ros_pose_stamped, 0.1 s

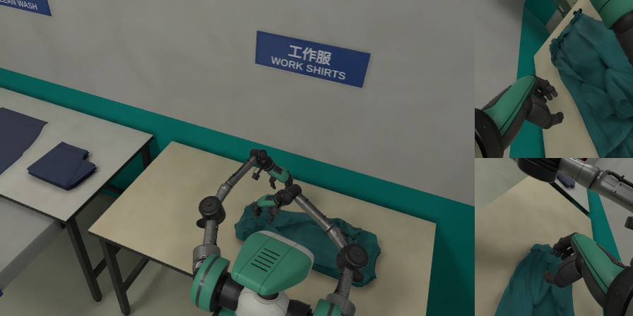R 496 173 986, -1 0 -100, 10 100 0, 42, tips 15 18 124, 21 75 125, 4 76 125, -12 76 122, -28 78 109. L 695 176 987, 19 0 -98, -11 99 -2, 37, tips 15 -21 124, 21 -73 125, 4 -73 125, -12 -73 121, -28 -75 109. Base. Camera -638 -216 2336, 69 32 -65, 43 -90 2
right_pose: {position: {x: 0.4964, y: 0.1725, z: 0.9864}, orientation: {x: -0.048, y: -0.999, z: 0.000, w: 0.003}}
right_gripper: {position: 0.0419}
right_thumb: {thumb_x: 0.0152, thumb_y: 0.0184, thumb_z: 0.1243}
right_index: {index_x: 0.0209, index_y: 0.0750, index_z: 0.1254}
right_middle: {middle_x: 0.0041, middle_y: 0.0757, middle_z: 0.1249}
right_ring: {ring_x: -0.0124, ring_y: 0.0757, ring_z: 0.1215}
right_little: {little_x: -0.0277, little_y: 0.0777, little_z: 0.1089}
left_pose: {position: {x: 0.6947, y: 0.1756, z: 0.9867}, orientation: {x: -0.055, y: 0.994, z: -0.005, w: 0.095}}
left_gripper: {position: 0.0368}
left_thumb: {thumb_x: 0.0150, thumb_y: -0.0211, thumb_z: 0.1242}
left_index: {index_x: 0.0214, index_y: -0.0729, index_z: 0.1253}
left_middle: {middle_x: 0.0041, middle_y: -0.0731, middle_z: 0.1254}
left_ring: {ring_x: -0.0122, ring_y: -0.0727, ring_z: 0.1213}
left_little: {little_x: -0.0276, little_y: -0.0750, little_z: 0.1092}
base: {forward: 0.0000, left: 0.0000, turn_left: 0.000}

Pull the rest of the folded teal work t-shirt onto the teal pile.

right_pose: {position: {x: 0.4969, y: 0.1718, z: 0.9864}, orientation: {x: -0.048, y: -0.999, z: 0.000, w: 0.003}}
right_thumb: {thumb_x: 0.0151, thumb_y: 0.0185, thumb_z: 0.1243}
right_index: {index_x: 0.0210, index_y: 0.0758, index_z: 0.1253}
right_middle: {middle_x: 0.0038, middle_y: 0.0752, middle_z: 0.1253}
right_ring: {ring_x: -0.0123, ring_y: 0.0759, ring_z: 0.1220}
right_little: {little_x: -0.0281, little_y: 0.0769, little_z: 0.1091}
left_pose: {position: {x: 0.6951, y: 0.1747, z: 0.9866}, orientation: {x: -0.055, y: 0.994, z: -0.005, w: 0.095}}
left_gripper: {position: 0.0367}
left_thumb: {thumb_x: 0.0150, thumb_y: -0.0205, thumb_z: 0.1242}
left_middle: {middle_x: 0.0044, middle_y: -0.0737, middle_z: 0.1250}
left_little: {little_x: -0.0274, little_y: -0.0747, little_z: 0.1092}
base: {forward: -0.0002, left: 0.0404, turn_left: -0.003}
